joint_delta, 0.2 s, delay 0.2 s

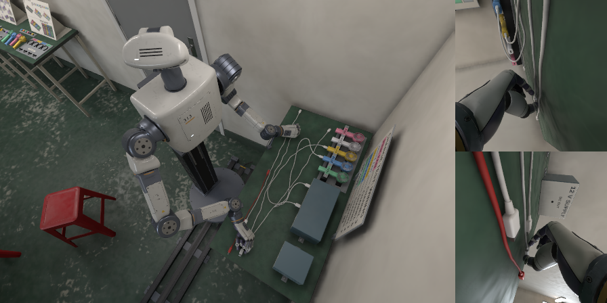R joints 31 26 -88 83 -28 -85 53, 492 -213 12, 28 -77 -57, 95 30 5, 13, tips 14 27 124, 15 66 125, 6 43 74, -10 40 66, -21 39 60. L joints -29 15 3 96 -60 -55 36, 280 513 12, -20 83 -53, -96 -26 -5, 8, tips 15 -30 124, 15 -64 125, 6 -43 74, -10 -40 66, -21 -39 60. Torso joints 859. Base. Camera 647 -280 1214, -41 30 -86, 73 68 -11

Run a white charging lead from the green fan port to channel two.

R500499500498500501501495t501504500i500497500m500500500r500500500l500500500 L501501500495498503504493t500495500i500504500m500499500r500500499l500500500 B500500500
